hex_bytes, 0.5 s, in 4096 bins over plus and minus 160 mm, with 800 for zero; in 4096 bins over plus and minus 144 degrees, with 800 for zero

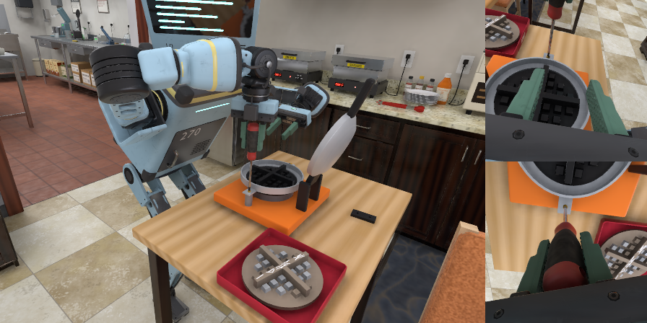R 40 291 729, 0 100 -3, 96 0 -29, 32. L 126 312 889, -59 38 -71, -77 0 64, 49. Base. Camera 520, 2 42 91, 100 -5 0

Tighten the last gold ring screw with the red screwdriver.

7FB7FC7CD800800800FF67CB7F877B8008008008EB800800800
